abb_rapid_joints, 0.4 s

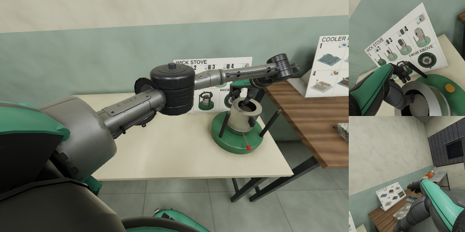R joints -14 26 83 132 91 -72 30, 301 -483 469, 76 49 -43, 65 -63 43, 96, tips 15 -12 123, 21 106 124, 4 106 125, -13 107 122, -28 104 102. L joints 85 -3 -84 41 44 -91 95, 643 38 190, -5 -1 -100, -64 -77 4, 36, tips 15 -21 124, 24 -72 125, 7 -72 125, -10 -41 62, -22 -40 55. Torso joints 283. Base. Head 30 43. Camera 108 41 598, 57 37 -73, 50 -87 -4
T_ROB_R: MoveAbsJ [-13.8,26.4,82.6,132.5,90.9,-71.8,30.5], vmax, fine, tool0;
T_ROB_R: g_MoveTo 96.0;
T_ROB_R: Set_thumb [15.0,-12.0,123.1];
T_ROB_R: Set_index [21.1,105.6,124.2];
T_ROB_R: Set_middle [4.0,106.3,125.3];
T_ROB_R: Set_ring [-12.5,106.7,121.6];
T_ROB_R: Set_little [-28.1,104.4,102.2];
T_ROB_L: MoveAbsJ [84.7,-3.0,-84.3,41.3,44.2,-91.2,94.6], vmax, fine, tool0;
T_ROB_L: g_MoveTo 36.3;
T_ROB_L: Set_thumb [14.8,-20.9,124.1];
T_ROB_L: Set_index [23.9,-72.1,124.9];
T_ROB_L: Set_middle [6.6,-72.3,125.1];
T_ROB_L: Set_ring [-10.0,-40.8,61.8];
T_ROB_L: Set_little [-21.9,-40.0,54.6];
Set_torso [283.4];
Set_base [0.0,0.0,0.0];
Set_head [30.1,43.0];

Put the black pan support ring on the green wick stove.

T_ROB_R: MoveAbsJ [-13.8,26.4,82.7,132.5,90.9,-71.8,30.5], vmax, fine, tool0;
T_ROB_L: MoveAbsJ [86.6,0.0,-82.7,46.4,44.7,-94.7,94.3], vmax, fine, tool0;
T_ROB_L: g_MoveTo 44.2;
T_ROB_L: Set_thumb [14.7,-15.1,124.1];
T_ROB_L: Set_index [23.9,-78.6,124.9];
T_ROB_L: Set_middle [6.6,-78.7,124.9];
T_ROB_L: Set_ring [-10.0,-40.6,65.6];
T_ROB_L: Set_little [-21.1,-39.3,59.3];
